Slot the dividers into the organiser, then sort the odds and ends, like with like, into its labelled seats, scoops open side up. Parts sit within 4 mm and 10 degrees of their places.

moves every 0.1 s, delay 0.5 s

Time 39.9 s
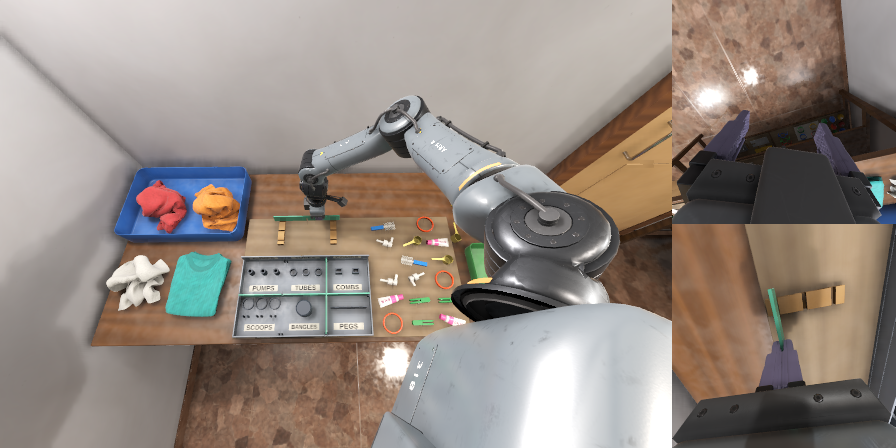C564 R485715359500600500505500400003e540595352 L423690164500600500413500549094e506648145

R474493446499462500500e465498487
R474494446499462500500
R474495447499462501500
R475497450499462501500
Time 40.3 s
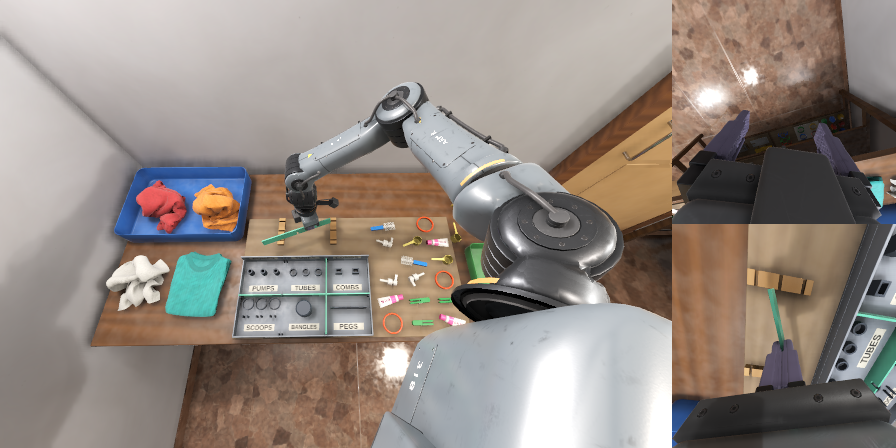C564 R476706340500600500549500413003e533590352 L423690164500600500413500549094e506648145

R479501457499464501500
R483506466499469501500e471500479
R490512480499480500500
R496515492500491500500
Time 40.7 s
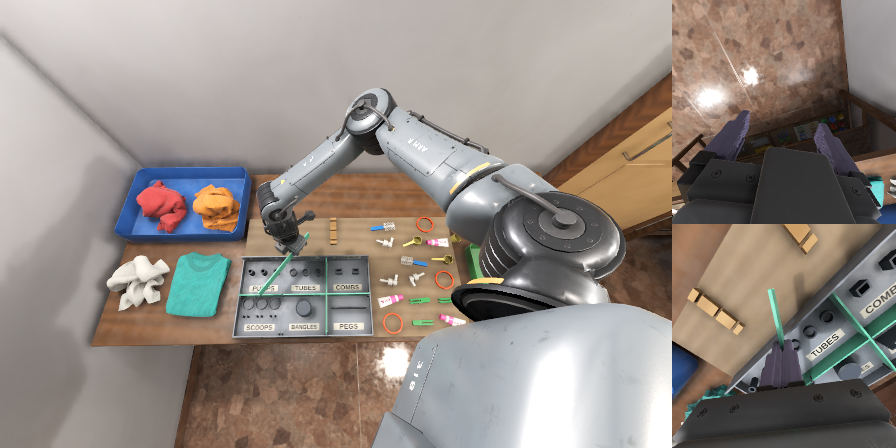C564 R464704316500600499589499455003e517590345 L423690164500600500413500549094e506648145

R500510498
hold
hold
R500500500
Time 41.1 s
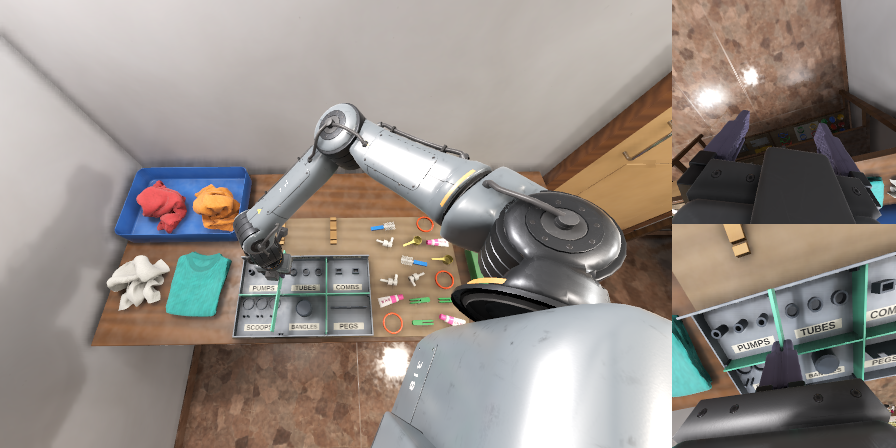C564 R457706301500600497600500499003e505591336 L423690164500600500413500549094e506648145

R500501500
R500504500
R500507500
R500508500
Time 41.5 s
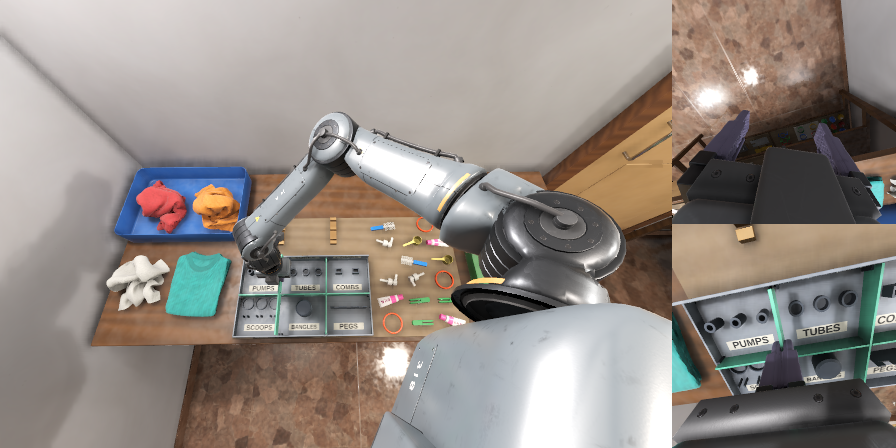C564 R456709301500600498600500501003e504592335 L423690164500600500413500549094e506648145

R500508500
R500507501
R500506502
R500507502
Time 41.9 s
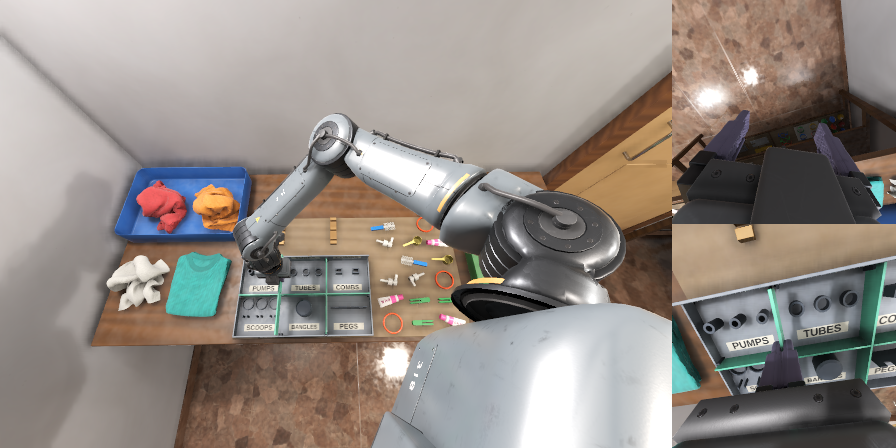C564 R456710301500600497600500501003e504594334 L423690164500600500413500549094e506648145

R500509501
R500508500
R500506500
R500504500502500501500
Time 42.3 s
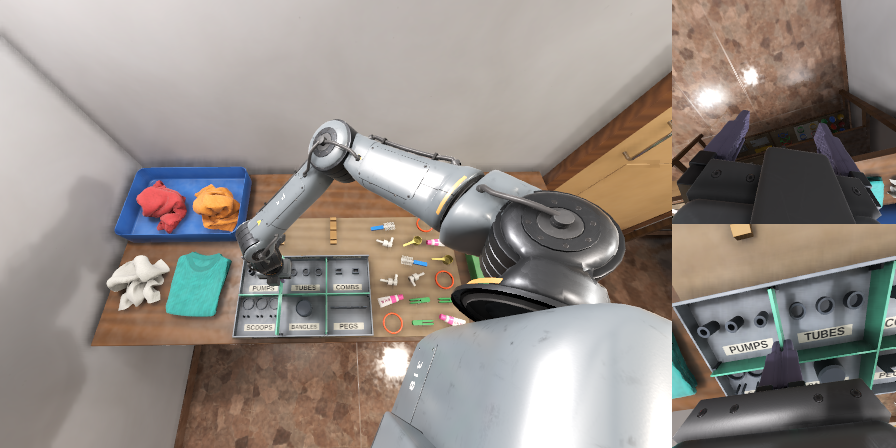C564 R456714301500600498600500501003e504595333 L423690164500600500413500549094e506648145

R500503500503500501500
R500501500502500500500
hold
hold
